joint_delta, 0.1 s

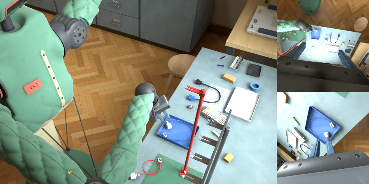R joints 82 4 -100 113 -127 71 160, 544 307 122, 31 34 -89, -62 -63 -46, 20. L joints 3 120 29 114 131 -103 36, 502 450 669, 0 0 -100, 0 100 0, 110. Torso joints 691. Camera 881 -430 1085, -39 59 -71, 84 54 0

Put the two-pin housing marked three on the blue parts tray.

R520500520508528513497500 L500500500499500499499500 T499
